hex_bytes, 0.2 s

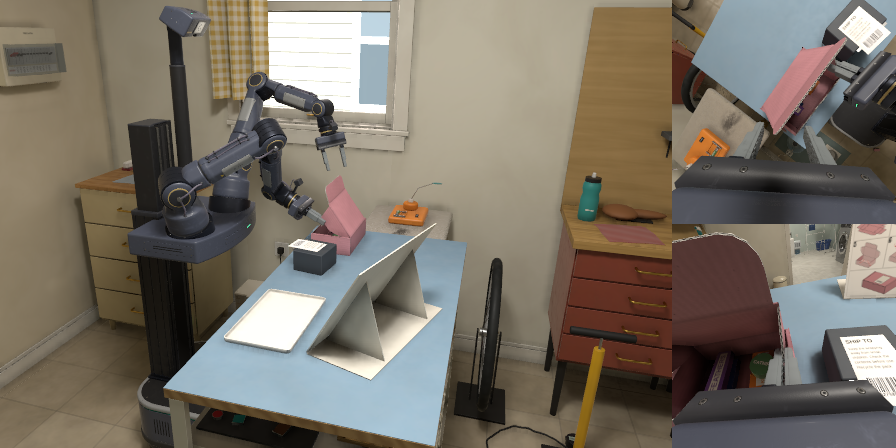R -40 657 1834, 84 45 -30, -36 5 -93, 2. L 8 490 2002, 24 95 -21, -95 19 -24, 56. Base. Camera 776, 0 34 94, 100 -1 0

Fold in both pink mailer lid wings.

80880A8048187FE7CFFF18EB79F84074D74D9D27D1800800800
